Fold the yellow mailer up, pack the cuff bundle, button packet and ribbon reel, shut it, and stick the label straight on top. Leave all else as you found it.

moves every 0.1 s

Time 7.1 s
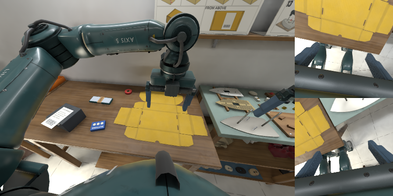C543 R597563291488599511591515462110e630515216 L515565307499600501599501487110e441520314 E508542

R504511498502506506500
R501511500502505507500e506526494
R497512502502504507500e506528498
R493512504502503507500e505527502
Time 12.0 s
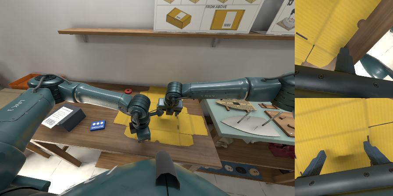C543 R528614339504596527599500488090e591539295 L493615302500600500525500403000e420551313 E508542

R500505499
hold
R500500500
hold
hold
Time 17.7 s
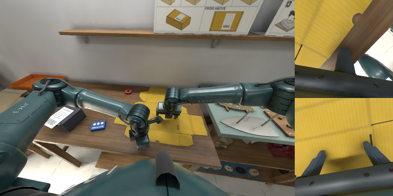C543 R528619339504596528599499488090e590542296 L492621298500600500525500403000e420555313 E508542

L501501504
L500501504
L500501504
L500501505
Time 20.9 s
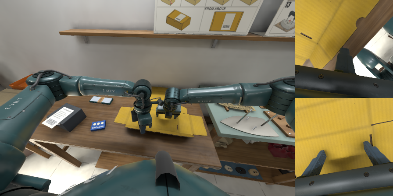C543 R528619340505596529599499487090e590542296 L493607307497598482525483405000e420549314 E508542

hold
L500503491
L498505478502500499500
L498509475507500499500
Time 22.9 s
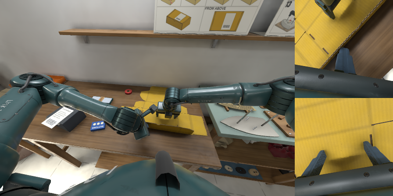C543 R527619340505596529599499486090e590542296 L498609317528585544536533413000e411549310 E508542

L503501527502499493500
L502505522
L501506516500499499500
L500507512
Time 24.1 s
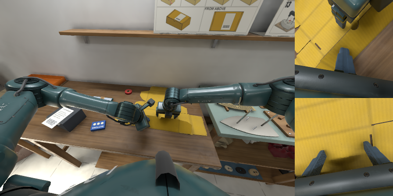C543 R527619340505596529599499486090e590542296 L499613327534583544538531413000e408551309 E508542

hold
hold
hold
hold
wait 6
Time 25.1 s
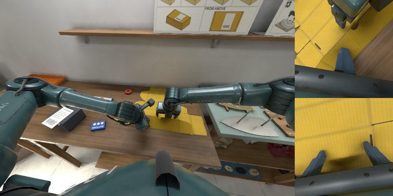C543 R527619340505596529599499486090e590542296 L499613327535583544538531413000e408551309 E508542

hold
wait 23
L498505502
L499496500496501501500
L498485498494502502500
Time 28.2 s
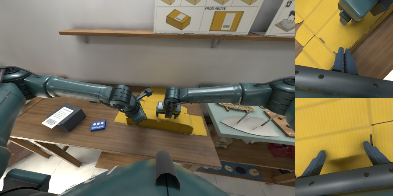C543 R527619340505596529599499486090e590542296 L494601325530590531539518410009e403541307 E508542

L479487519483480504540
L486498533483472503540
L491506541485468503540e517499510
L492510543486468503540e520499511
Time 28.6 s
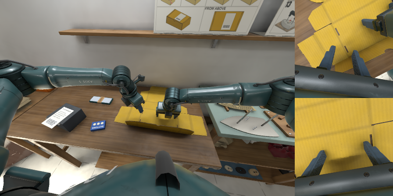C543 R527619340505596529599499486090e590542296 L487599336517597517570500428045e405539308 E508542

L493511544487467503540
L495512543488467504540
L498516541489470503538
L500522536490474503500
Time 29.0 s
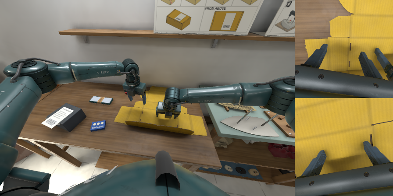C543 R527619340505596529599499486090e590542296 L484603354508600505595494468081e417540313 E508542

L503527526493483502500
L508529515497492501500
L510530508500497500500
L510529505
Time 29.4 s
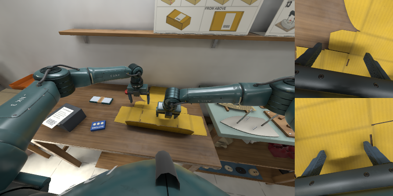C543 R527619340505596529599499486090e590542296 L487614361506600499599494485101e427547316 E508542

L506519503500500500500
hold
L500502502
hold
hold
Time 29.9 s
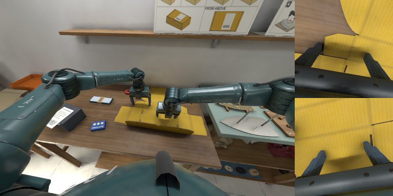C543 R527619340505596529599499486090e590542296 L488619362506600500599494485101e429549316 E508542

L500503501
L500504501
L500505501
hold
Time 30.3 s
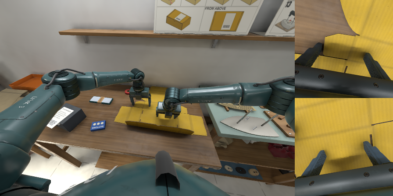C543 R527619340505596529599499486090e590542296 L488619362506600500599494485101e429549316 E508542

L500502501
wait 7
L500501502
L501501501
L503501501
L504501501
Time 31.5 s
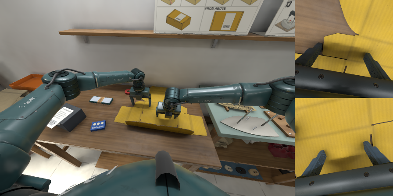C543 R527619340505596529599499486090e590542296 L489619362506600500599494485101e429549316 E508542

L503501501
L503502501
L503502501
L504502501
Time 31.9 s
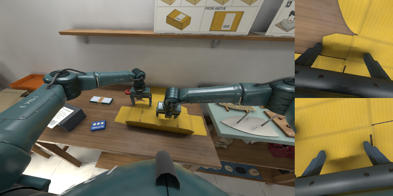C543 R528619340505596529599499486090e590542296 L489619362505600500599495485102e430549316 E508542

L500502501
hold
hold
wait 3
L500503501
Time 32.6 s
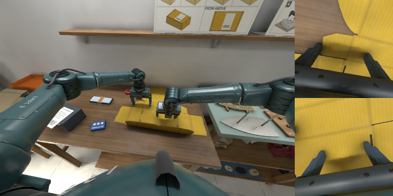C543 R527619340505596529599499486090e590542296 L489619362505600500599495485101e429549316 E508542

L500504501
L501504501
L502503501
L502501501499500502500
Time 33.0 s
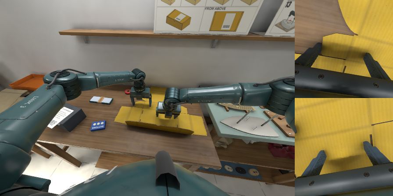C543 R527619340505596529599499486090e590542296 L489619362505600500599495485101e430549316 E508542

L503500501500500503500
L503497501501500504500
L504496501501500505500
L505494501500500505500
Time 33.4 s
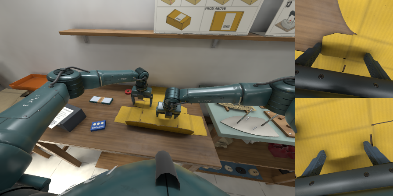C543 R528619340505596529599499486090e590542296 L490618362497600501599503485102e433548317 E508542

L506492501500500504500
L507491500
L508490500
L510490500
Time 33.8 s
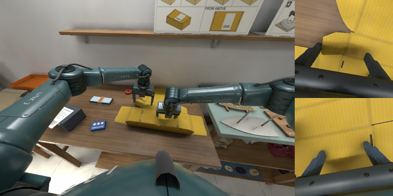C543 R528619340505596529599499486090e590542296 L491613361494600501599506485102e436545317 E508542

L512490500
L515490499
L517490499
L514495499
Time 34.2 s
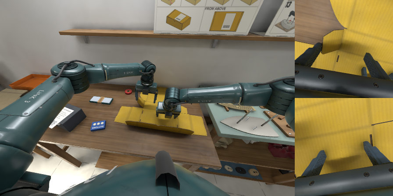C543 R528619340505596529599499486090e590542296 L496608361493600501599507485102e439543318 E508542

hold
hold
L503504501
L501504502
L489505504
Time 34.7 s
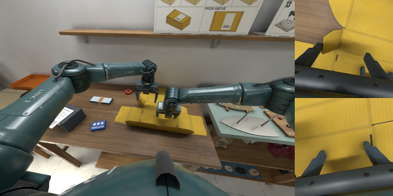C543 R527619340505596529599499486090e590542296 L496608361493600501599507485101e440543318 E508542

L476506506499500497500
L472506507499500493500
L477506506499500488500
L488508504499499482500
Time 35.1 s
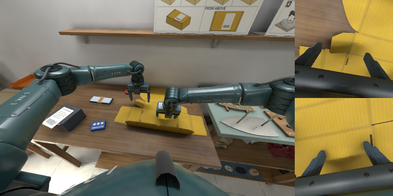C543 R527619340505596529599499486090e590542296 L486610362506600500599494485101e427544316 E508542

L499508502499499476500
L507507501498499474500
L511506501498500476500
L516504500499500484500
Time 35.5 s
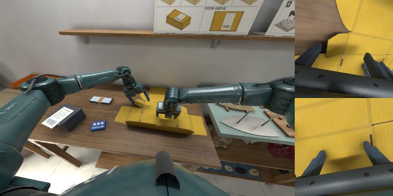C543 R527619340505596529599499486090e590542296 L489612362540592498591460486101e415553311 E508542

L519502499499500492483
L514496500499500496500
L507491501500500497475
L504490501500500498500
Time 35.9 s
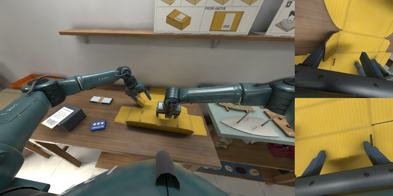C543 R527619340505596529599499486090e590542296 L494609362546589499588455486077e415554311 E508542

L504490501499500498477
L506492500
L508494500500500499484
L510497500
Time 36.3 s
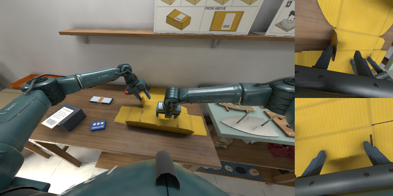C543 R527619340505596529599499486090e590542296 L496606361547588498587453486051e415553312 E508542

L511500500500500500489
L513505499499500501500
L515509499499500502492
L516514499500500503500
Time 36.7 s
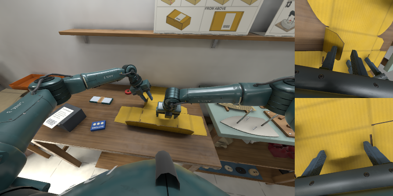C543 R527619340505596529599499486090e590542296 L502607360545589498588455486034e419553313 E508542

L516518499501499503500
L514522499500499503500
L510523499500500503500
L506516500
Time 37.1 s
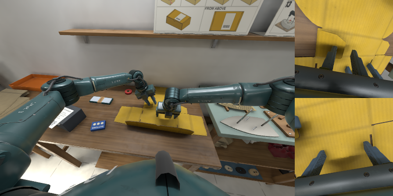C543 R527619340505596529599499486090e590542296 L507615360542591499590459487034e425556315 E508542

L502507501500500501500
hold
hold
R502519498 L499489502e497490501
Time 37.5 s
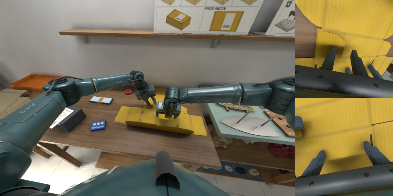C543 R527619340505596529599499486090e590542296 L507615360541591499590459487034e426556315 E508542

R503519498 L497476502
L494470503499500502500
L492473504498501505500
L487481508495502512500
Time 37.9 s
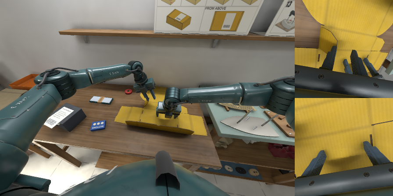C543 R528619340505596529599499486090e590542296 L504603360536593497592464486034e425549315 E508542

L481490511491503519500
L477497512490503523500
L478502511490503523500
L483511508492502519500
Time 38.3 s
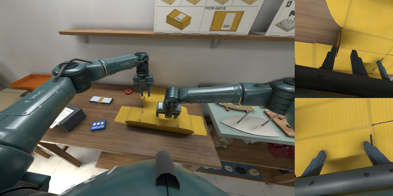C543 R528619340505596529599499486090e590542296 L495601365506598483599492486034e440543318 E508542

L489521506495501513500
L493529504497501507500
L498529502499501503496
L500520501500500501500
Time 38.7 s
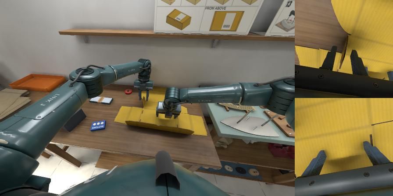C543 R528619340505596529599499486090e590542296 L492611365497598479599500485031e450547317 E508542

hold
L500502502500500500496
hold
L501502502500500500496
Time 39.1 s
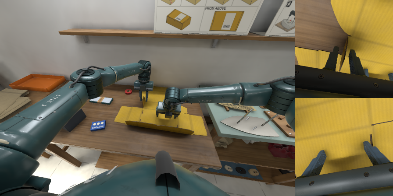C543 R528619340505596529599499486090e590542296 L492612365497598479599500485023e450548317 E508542

hold
L500502501500500500496
L500501501
L500501502499500500496
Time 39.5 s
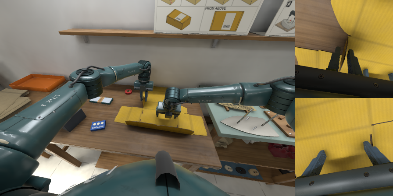C543 R528619340505596529599499486090e590542296 L492612365497598480599500485015e450548318 E508542

hold
L501502501500500500496
hold
L500502501500500500497
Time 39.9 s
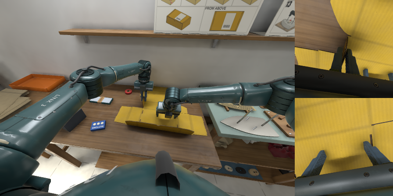C543 R528619340505596529599499486090e590542296 L492612365497598480599500485006e450548318 E508542

hold
L500502502499500500497
hold
hold
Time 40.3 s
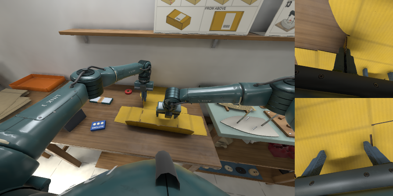C543 R528619340505596529599499486090e590542296 L493612365498598479599499484003e450548318 E508542

L498502502500499501500
hold
L498502502500499501506
hold
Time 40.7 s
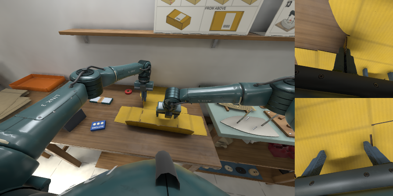C543 R527619340505596529599499486090e590542296 L493612365498598480599499485003e450548318 E508542

hold
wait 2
L498498499506499500500
L497494495512499499500
L497492492514499499500
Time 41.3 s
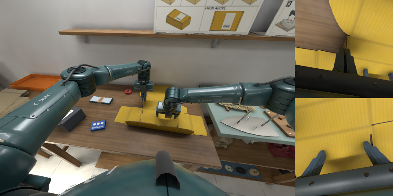C543 R527619340504596529599499487090e590542296 L493611364499599489599499485003e441546318 E508542

L497492490514499499500
L497492489514500498500
R504519499 L498492488513500498500
L498494487512500498500
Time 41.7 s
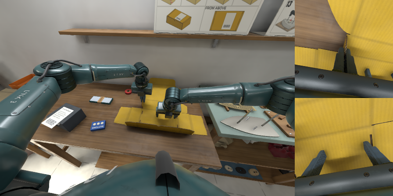C543 R527619339504596529599499489090e591542296 L491609360502599511599500485003e428542316 E508542

L499495486511500498500
L499497485509500498500
L499499485508500499500
L499501484507500499500e488493496
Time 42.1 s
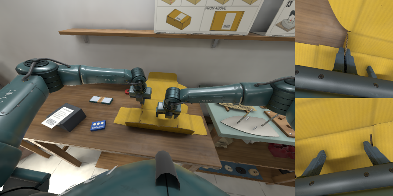C543 R527619339504596528599499489090e591542296 L491608354504596527599500486003e420539314 E508542

L499503484507500499500
L499506484507501499500
L499509485507501499500
L499512487505500499500
